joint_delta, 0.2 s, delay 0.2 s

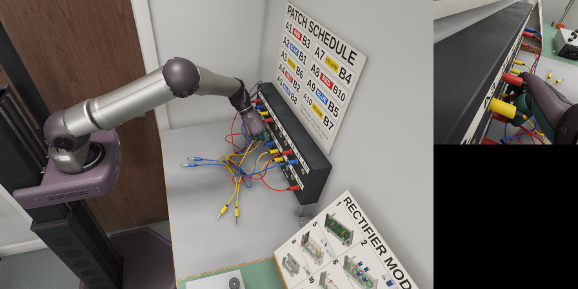R joints 3 68 42 72 90 -72 -16, 703 98 117, 47 9 -88, 2 -100 -9, 0, tips 14 39 105, 18 61 109, 6 45 63, -10 43 56, -22 42 51. Torso joints 804. Base. Camera 346 -642 836, 15 71 -69, 98 -22 -1

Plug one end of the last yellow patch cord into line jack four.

R492519505437517495439500t507525479i507470477m500500500r500500500l501499501 B499500500
